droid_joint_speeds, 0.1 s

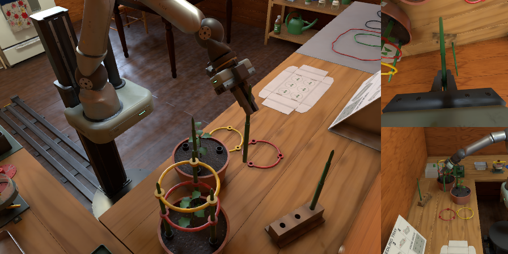R joints -33 19 -24 98 -22 24 40, 672 93 337, 70 -12 -71, 17 99 0, 10. Torso joints 492. Base. Camera 974 -441 815, -53 53 -66, 75 66 -7

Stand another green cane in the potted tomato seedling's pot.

[-0.91, -0.43, -0.57, 0.58, -0.91, 0.21, 1.22, 1.00, 0.000, 0.000, 0.000, 0.00]
